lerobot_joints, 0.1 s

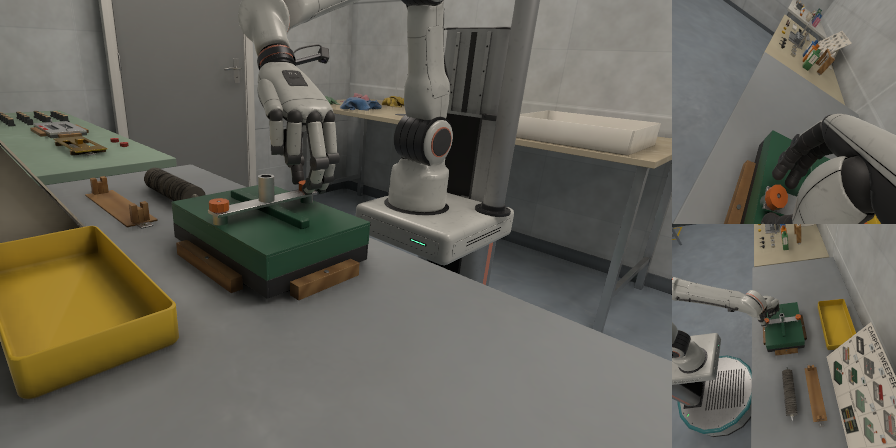R joints 5 2 108 17 81 -120, 521 94 937, 1 0 -100, 23 97 0, 43, tips 21 34 177, 34 98 178, 9 98 178, -14 57 93, -31 56 84. Torso joints 362. Camera 1016 686 1145, -65 -67 -35, -73 68 4
{"j1.pos": 5.3, "j2.pos": 2.0, "j3.pos": 108.4, "j4.pos": 16.6, "j5.pos": 81.2, "j6.pos": -120.3, "grip.pos": 31, "thumb_x.pos": 21.0, "thumb_y.pos": 34.3, "thumb_z.pos": 176.6, "index_x.pos": 33.6, "index_y.pos": 98.2, "index_z.pos": 177.6, "middle_x.pos": 8.7, "middle_y.pos": 98.5, "middle_z.pos": 177.8, "ring_x.pos": -13.9, "ring_y.pos": 56.8, "ring_z.pos": 93.4, "little_x.pos": -30.6, "little_y.pos": 55.7, "little_z.pos": 84.3, "t1.pos": 361.5}

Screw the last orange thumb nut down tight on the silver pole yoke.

{"j1.pos": 3.7, "j2.pos": 11.2, "j3.pos": 97.5, "j4.pos": 4.8, "j5.pos": 100.6, "j6.pos": -143.8, "grip.pos": 32, "thumb_x.pos": 21.1, "thumb_y.pos": 34.3, "thumb_z.pos": 176.6, "index_x.pos": 33.6, "index_y.pos": 98.4, "index_z.pos": 177.6, "middle_x.pos": 8.7, "middle_y.pos": 98.8, "middle_z.pos": 177.8, "ring_x.pos": -13.9, "ring_y.pos": 56.3, "ring_z.pos": 92.7, "little_x.pos": -29.9, "little_y.pos": 55.8, "little_z.pos": 83.8, "t1.pos": 361.5}
